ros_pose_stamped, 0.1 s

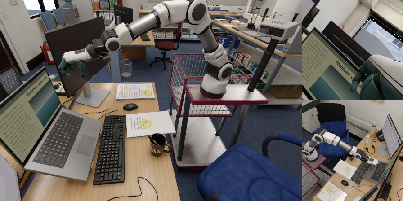R 532 -896 384, 6 -45 -89, 30 -84 45, 44, tips -3 -11 120, 20 51 108, 7 45 63, -10 43 56. Camera 1135 -591 705, -80 7 -60, 6 100 4
pose: {position: {x: 0.5315, y: -0.8957, z: 0.3840}, orientation: {x: 0.960, y: 0.153, z: -0.005, w: 0.234}}
gripper: {position: 0.0440}
thumb: {thumb_x: -0.0035, thumb_y: -0.0111, thumb_z: 0.1202}
index: {index_x: 0.0200, index_y: 0.0509, index_z: 0.1077}
middle: {middle_x: 0.0068, middle_y: 0.0450, middle_z: 0.0628}
ring: {ring_x: -0.0100, ring_y: 0.0433, ring_z: 0.0558}

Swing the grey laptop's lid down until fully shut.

pose: {position: {x: 0.5436, y: -0.9380, z: 0.4177}, orientation: {x: 0.954, y: 0.106, z: 0.016, w: 0.281}}
gripper: {position: 0.0436}
thumb: {thumb_x: -0.0038, thumb_y: -0.0108, thumb_z: 0.1199}
index: {index_x: 0.0199, index_y: 0.0514, index_z: 0.1076}
ring: {ring_x: -0.0100, ring_y: 0.0434, ring_z: 0.0559}
